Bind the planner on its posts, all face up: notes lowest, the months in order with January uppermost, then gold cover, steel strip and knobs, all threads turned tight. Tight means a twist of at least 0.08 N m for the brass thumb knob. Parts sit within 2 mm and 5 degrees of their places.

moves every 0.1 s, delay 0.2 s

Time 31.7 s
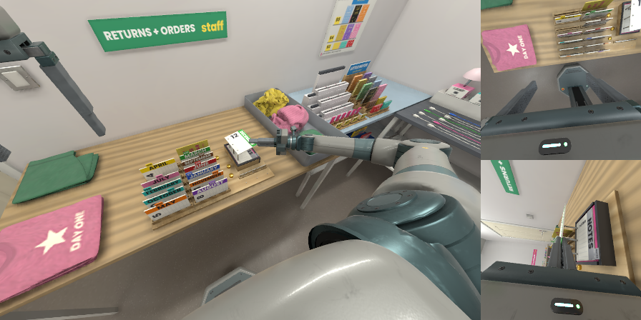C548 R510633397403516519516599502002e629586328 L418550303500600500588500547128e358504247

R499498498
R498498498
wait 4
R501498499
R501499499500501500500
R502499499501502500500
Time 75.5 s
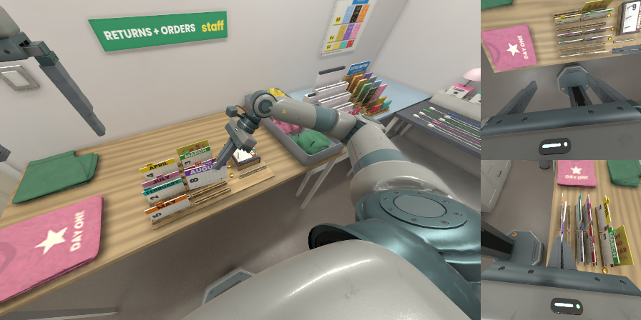C548 R477613342441575470463508592002e598585354 L418550303500600500588500547128e359504247

R518482527481517506500e531493483
R524492535481517506500
R527497540481517506500
R528500541482517506500
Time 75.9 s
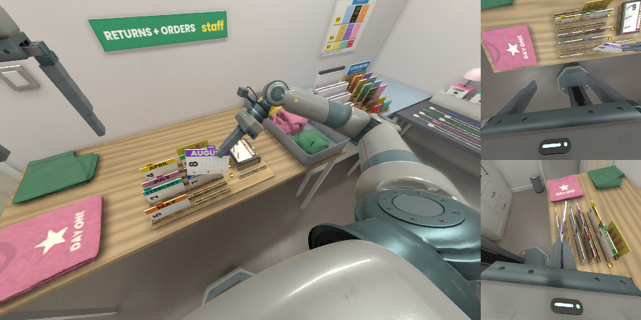C548 R481603348431564467478526594002e605582350 L418550303500600500588500547128e358504247

R528501542482516506500
R528501542482517505500
R528501542482517505500
R527502541481517505500
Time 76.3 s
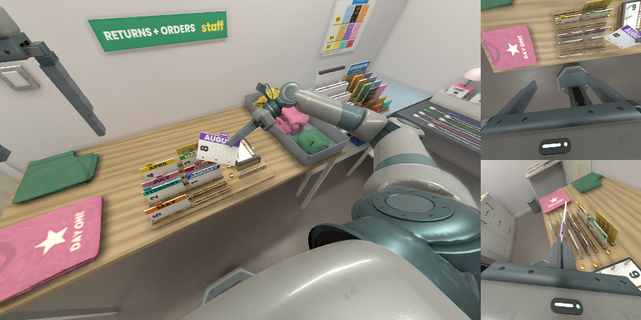C548 R489603361421552468493544589002e615581343 L418550303500600500588500547128e358504247

R525504538482516506500
R520508531482516506500
R515512525482517506500
R511516519481517505500
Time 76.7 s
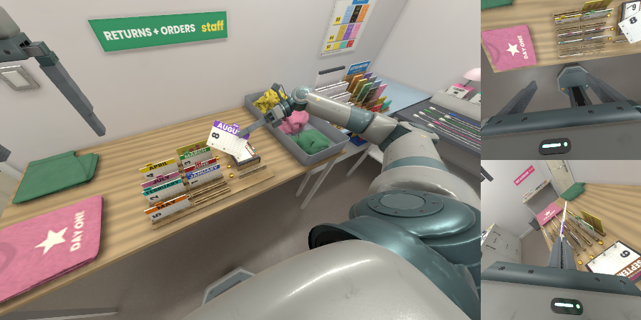C548 R498604375413541474506562578002e621580338 L418550303500600500588500547128e358504247

R509518516481517505500
R508519515481517505500
R508519515482517505500
R509519515482517506500
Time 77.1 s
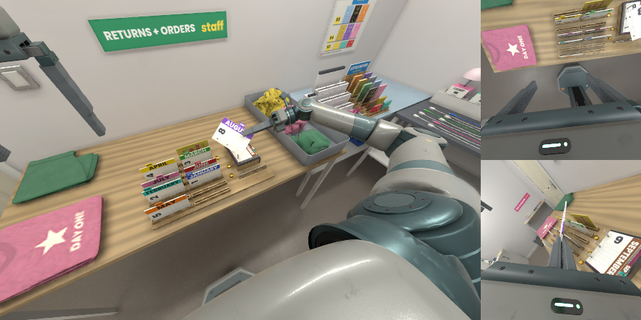C548 R502610382407531483515578561002e625582334 L418550303500600500588500547128e358504247

R509519515482517506500
R509520515482517506500
R509520516482516505500
R509520515481516505500
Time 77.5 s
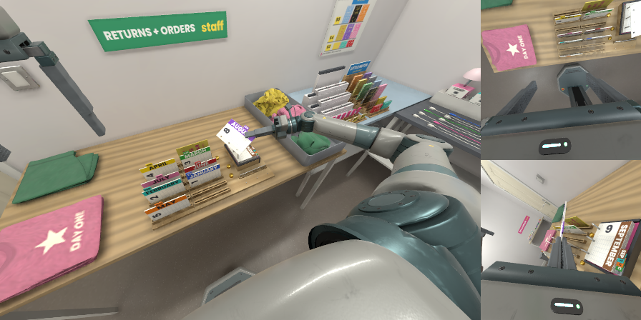C548 R505616387403523495519589541002e628585330 L418550303500600500588500547128e358504247

R509520515481516505500
R509520515482516505500
R509521514484515505500
R506521510489511504500
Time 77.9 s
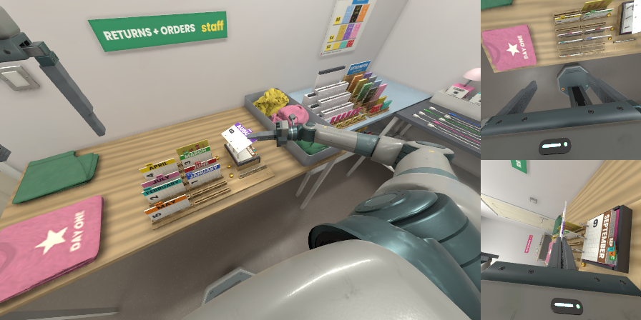C548 R508623392402518509519597518002e629588327 L418550303500600500588500547128e358504247

R504521505493507502500
R501518502
R500513499
R500508499
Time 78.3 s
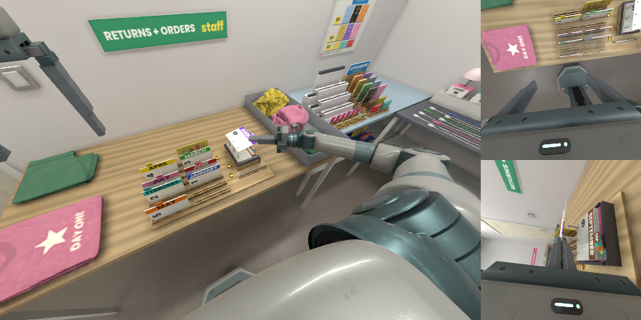C548 R510630396403516518516599503002e629592324 L418550303500600500588500547128e358504247

R500503498500500500500
hold
hold
hold
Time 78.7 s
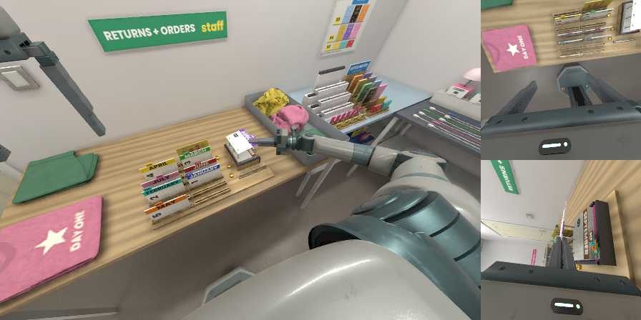C548 R510633396403516519517599502002e629594323 L418550303500600500588500547128e358504247

R499499499
hold
R499502499500500501500
R500504499
R500508498
R500510499
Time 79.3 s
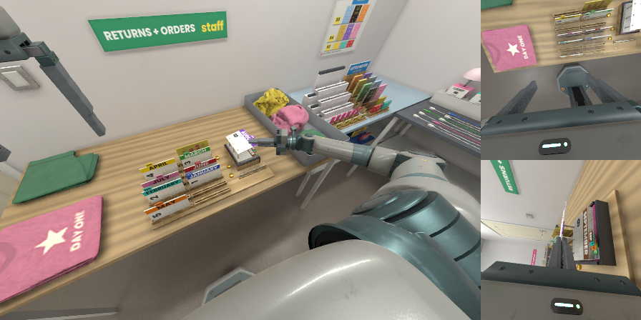C548 R510634396403516519516599502002e628595323 L418550303500600500588500547128e358504247

R500511499
R500510499
hold
hold
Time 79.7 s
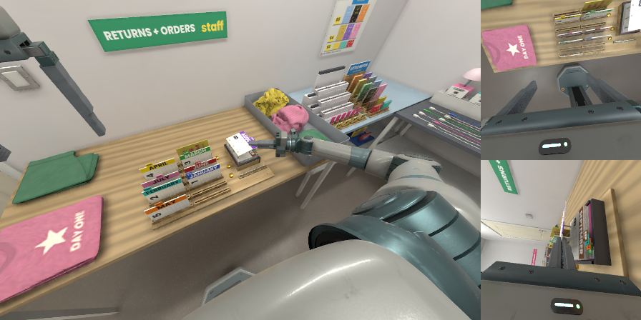C548 R510637396403515519516599502002e627597323 L418550303500600500588500547128e358504247

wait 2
R499504499501500499500
R499509499
R499514499
R500514498501500499510
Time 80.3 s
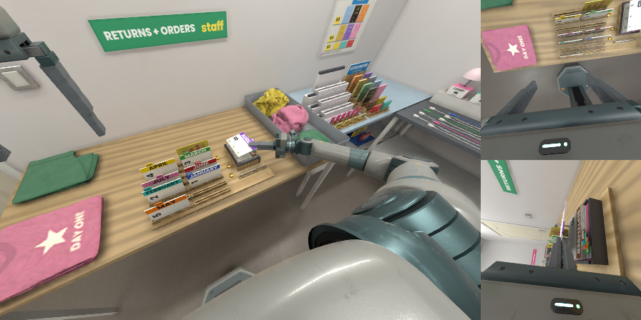C548 R510639396403515519516599502002e627599323 L418550303500600500588500547128e358504247

R499510498
hold
R500501499500500499500
R501499498
